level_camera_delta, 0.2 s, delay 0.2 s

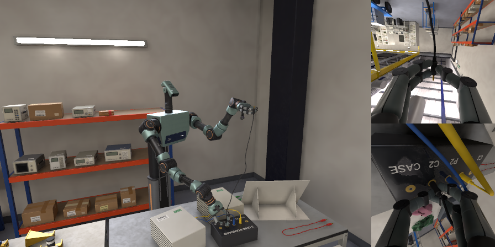R 218 828 1148, 56 81 -18, 79 -45 42, 0, tips 0 -4 142, 12 16 147, -12 0 143. L 384 186 1274, 20 9 -98, 98 0 20, 6, tips 0 13 145, 12 -9 146, -12 -9 146. Base. Camera 939, 0 19 98, 100 2 0

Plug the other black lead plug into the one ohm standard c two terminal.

R498510501500500501500t500516490i500479491m500490494 L501500499500500500494t500479490i500520489m500521489 B500500500
